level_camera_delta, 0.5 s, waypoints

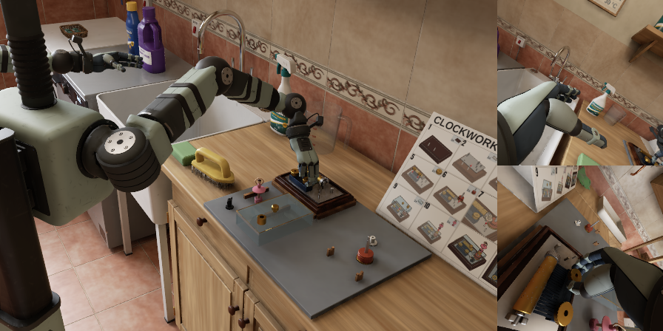R 179 689 1101, 1 100 -1, 32 -1 -95, 19, tips 13 24 104, 21 55 106, 5 56 105, -8 36 47. L -341 490 1414, 93 15 -33, -33 0 -94, 81, tips 13 10 103, 18 -89 104, 3 -89 105, -11 -90 102. Base. Camera 761, 2 51 86, 100 -3 0

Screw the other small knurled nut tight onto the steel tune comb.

R499500502500499501510t500494500i499507499m501506499r500499502 L499500500500500500500 B500500500
